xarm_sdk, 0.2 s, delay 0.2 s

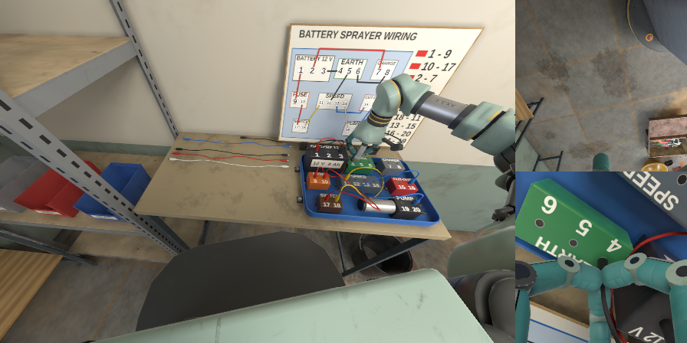R 482 -446 77, 1 0 -100, 18 98 1, 2, tips 0 -8 131, 8 4 132, -9 4 132. L 219 385 325, 0 0 -100, 0 -100 0, 142, tips 0 82 147, 71 -41 147, -71 -41 147. Base. Head -10 50. Camera 98 -11 530, 63 -11 -77, -17 -99 0
right.set_servo_cartesian([482.1, -446.5, 76.9, 179.6, 0.5, 169.9])
right.set_gripper_position(12)
right.move_thumb(0.0, -7.5, 131.1)
right.move_index(8.5, 4.0, 132.1)
right.move_middle(-9.3, 3.8, 132.1)
left.set_servo_cartesian([218.9, 384.6, 325.4, 179.9, 0.1, 0.0])
left.set_gripper_position(850)
left.move_thumb(0.0, 82.0, 146.6)
left.move_index(71.1, -41.0, 146.5)
left.move_middle(-71.1, -41.0, 146.5)
base.move(0.0, 0.0, 0.0)
head.move(-9.9, 50.1)

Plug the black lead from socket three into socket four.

right.set_servo_cartesian([481.6, -447.6, 69.2, 180.0, 0.1, 169.8])
right.set_gripper_position(0)
right.move_thumb(0.0, 3.2, 123.1)
right.move_index(-9.6, -5.2, 117.2)
right.move_middle(8.7, -5.2, 118.1)
left.set_servo_cartesian([219.6, 384.0, 325.6, 180.0, 0.2, 0.0])
base.move(0.1, -0.2, 0.0)
